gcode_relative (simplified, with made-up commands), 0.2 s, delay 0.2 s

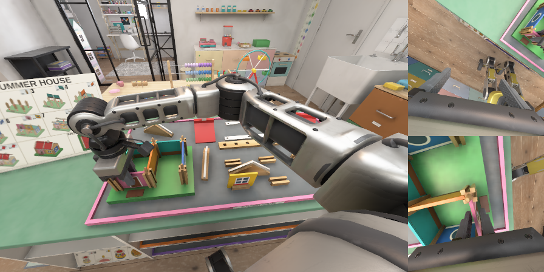R 403 64 81, 0 0 -100, -95 32 0, 20. L 243 323 318, 0 0 -100, 0 -100 0, 110. Base. Head -25 42. Camera 116 -35 438, 67 -32 -67, -42 -91 0

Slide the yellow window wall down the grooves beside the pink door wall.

T1 G91 G1 X-12.5 Y-28.6 Z24.9 A0.0 B0.0 C0.0 S30.0
